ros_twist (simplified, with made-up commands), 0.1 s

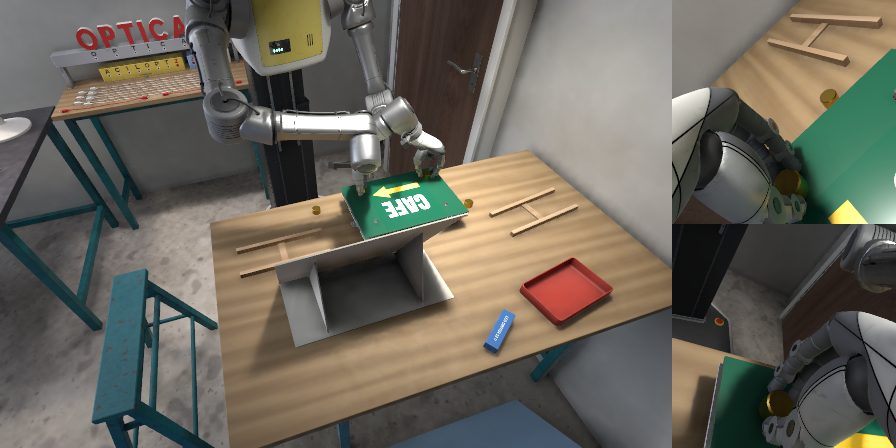R 537 14 83, 0 1 -100, -83 55 0, 18, tips 16 33 134, 26 68 135, 6 66 134, -11 47 60. L 580 235 84, 0 -2 -100, -39 -92 1, 18, tips 15 -31 134, 25 -66 135, 6 -65 134, -11 -47 60. Base. Camera 1284 -437 819, -63 30 -71, 47 88 -4

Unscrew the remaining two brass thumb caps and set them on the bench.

right_twist: {linear: {x: 0.000, y: -0.003, z: 0.028}, angular: {x: 0.00, y: 0.00, z: 0.00}}
right_gripper: {position: 0.003}
right_thumb: {thumb_x: 0.000, thumb_y: 0.000, thumb_z: 0.000}
right_index: {index_x: 0.000, index_y: 0.000, index_z: 0.000}
right_middle: {middle_x: 0.000, middle_y: 0.000, middle_z: 0.000}
right_ring: {ring_x: 0.000, ring_y: 0.000, ring_z: 0.000}
left_twist: {linear: {x: -0.005, y: -0.001, z: 0.028}, angular: {x: 0.00, y: 0.00, z: 0.00}}
left_gripper: {position: 0.002}
left_thumb: {thumb_x: -0.002, thumb_y: -0.010, thumb_z: 0.001}
left_index: {index_x: 0.000, index_y: 0.000, index_z: 0.000}
left_middle: {middle_x: 0.000, middle_y: 0.000, middle_z: 0.000}
left_ring: {ring_x: 0.000, ring_y: 0.000, ring_z: 0.000}
cmd_vel: {linear: {x: 0.000, y: 0.000}, angular: {z: 0.00}}
